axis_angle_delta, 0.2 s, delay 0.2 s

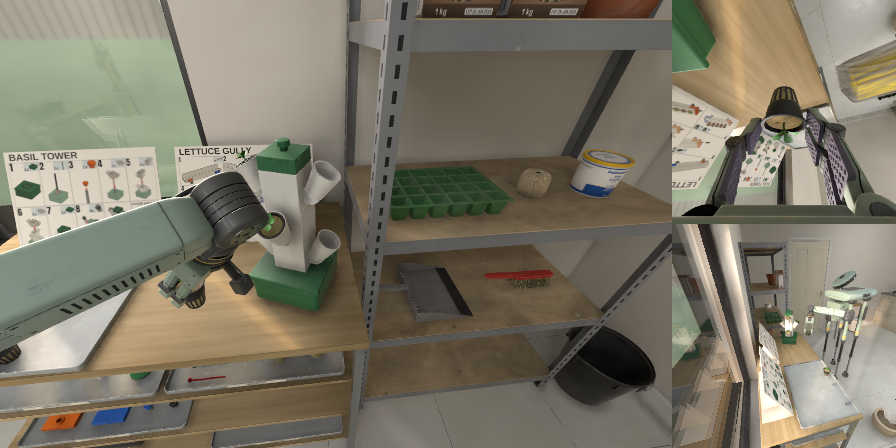R 638 117 994, 42 45 -78, -73 68 0, 55. Base. Head -18 36. Camera 238 -29 1363, 77 -25 -59, -31 -95 0

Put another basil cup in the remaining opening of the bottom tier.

position: 0.1 0.1 -0.1; rotation: -0.71 0.70 -0.04 0.1; gripper: 5.4
base: -1.0 -1.0 0.0
